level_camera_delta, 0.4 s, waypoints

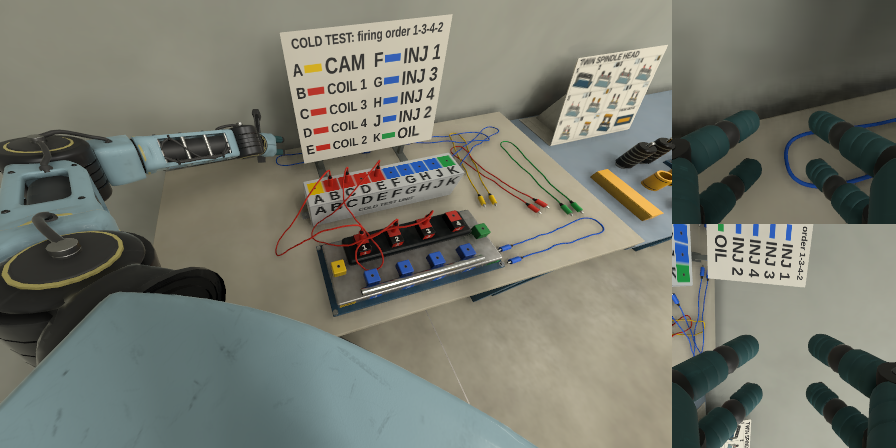R 453 153 226, -33 21 92, -16 -97 17, 30, tips 19 -23 131, 19 23 131, -19 23 131, -19 -23 131. L -219 498 613, -1 66 75, 100 0 1, 30, tips 19 23 131, 19 -23 131, -19 -23 131, -19 23 131. Base. Head 25 58. Camera 1391, 0 85 53, 100 0 0

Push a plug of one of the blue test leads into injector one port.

R501500500499500500499t500500499i500500500m500500500r500500500 L501505505502500500501t500500500i500501501m500499500r500500500 B500500500
